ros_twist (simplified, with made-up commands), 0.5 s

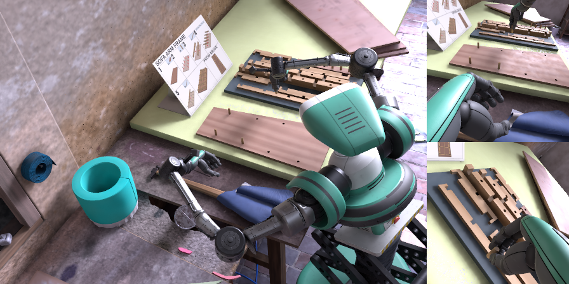R 660 -209 151, 0 -1 -100, 65 -76 1, 0, tips 14 40 124, 24 57 126, 6 49 124, -10 42 58, -22 41 53. L 499 295 173, -48 -46 -75, -70 71 1, 31, tips 15 -24 124, 22 -70 126, 4 -70 125, -13 -71 121, -27 -72 109. Base. Camera -406 944 1445, 57 -41 -71, -68 -73 -12

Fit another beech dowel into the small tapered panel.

right_twist: {linear: {x: 0.003, y: 0.218, z: -0.047}, angular: {x: 0.00, y: 0.00, z: 0.00}}
right_gripper: {position: 0.000}
right_thumb: {thumb_x: 0.000, thumb_y: 0.000, thumb_z: 0.000}
right_index: {index_x: 0.000, index_y: 0.000, index_z: 0.000}
right_middle: {middle_x: 0.000, middle_y: 0.000, middle_z: 0.002}
right_ring: {ring_x: 0.000, ring_y: 0.000, ring_z: 0.000}
right_little: {little_x: 0.000, little_y: 0.000, little_z: 0.000}
left_twist: {linear: {x: 0.000, y: 0.000, z: 0.000}, angular: {x: 0.00, y: 0.00, z: 0.00}}
left_gripper: {position: 0.032}
left_thumb: {thumb_x: 0.000, thumb_y: 0.000, thumb_z: 0.000}
left_index: {index_x: 0.000, index_y: 0.000, index_z: 0.000}
left_middle: {middle_x: 0.000, middle_y: 0.000, middle_z: 0.000}
left_ring: {ring_x: 0.000, ring_y: 0.000, ring_z: 0.000}
left_little: {little_x: 0.000, little_y: 0.000, little_z: 0.000}
cmd_vel: {linear: {x: 0.000, y: 0.000}, angular: {z: 0.000}}
